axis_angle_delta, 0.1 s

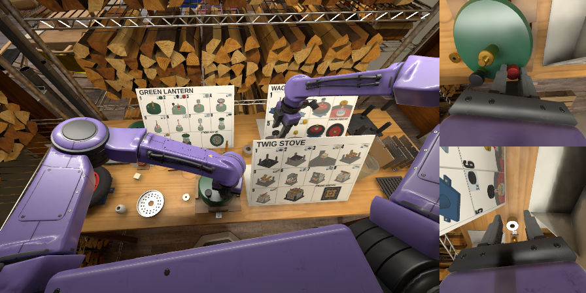R 513 -320 174, 0 0 -100, -99 -14 0, 46. L 308 -64 96, 0 0 -100, -34 -94 0, 27. Base. Camera 118 -10 713, 54 -8 -84, -15 -99 0

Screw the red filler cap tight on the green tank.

right position: 0.1 0.0 -0.1; rotation: -0.21 0.98 -0.05 0.1
left position: 0.2 0.0 -0.1; rotation: -0.02 -0.10 -0.99 4.7; gripper: 0.0
base: 0.0 0.0 0.0
